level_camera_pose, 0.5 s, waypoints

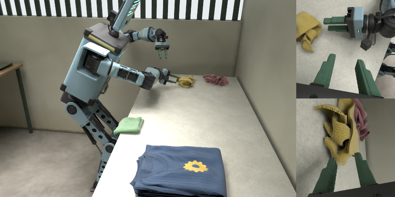R 215 679 1857, 91 34 24, 33 -94 9, 32. L 125 537 1998, 9 76 -64, -98 -3 -19, 36. Base. Camera 1540, 0 41 91, 100 0 0
R554670714591534524533406509032 L531634750509576436402497481036 B500500500

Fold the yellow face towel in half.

R569670719591534524533406509032
